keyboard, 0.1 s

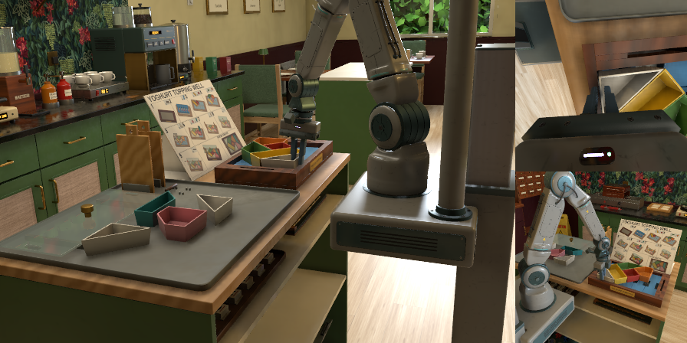R 102 424 1561, -9 99 5, -92 -11 37, 13. Base. Camera 493, -1 28 96, 100 4 0

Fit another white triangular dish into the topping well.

> r5
